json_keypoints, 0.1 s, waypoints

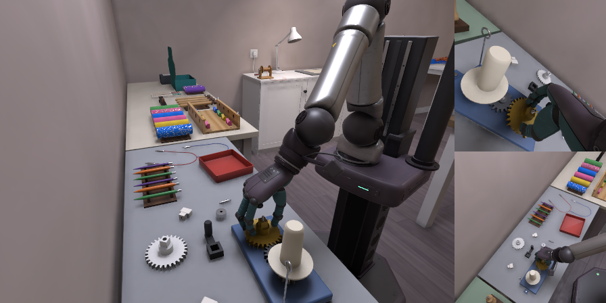R 545 57 49, 0 0 -100, 96 -29 0, 41, tips 15 19 125, 24 74 126, 6 75 126, -10 40 66, -22 39 60. Camera 858 360 435, -53 -73 -43, -81 59 -1
{"arm": {"points": [544.6, 56.8, 168.8, 515.3, 66.2, 48.8, 573.8, 48.5, 48.7], "thumb": [14.8, 18.5, 124.9], "index": [23.7, 74.5, 125.7], "middle": [6.3, 74.8, 125.6], "ring": [-9.6, 40.2, 66.0], "little": [-21.7, 38.7, 59.7]}}

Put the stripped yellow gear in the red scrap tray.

{"arm": {"points": [544.7, 56.6, 167.3, 515.1, 66.0, 47.4, 574.1, 48.2, 47.3], "thumb": [14.8, 18.6, 124.9], "index": [23.7, 74.8, 125.7], "middle": [6.2, 74.8, 125.6], "ring": [-9.6, 40.2, 65.8], "little": [-21.5, 38.6, 59.7]}}
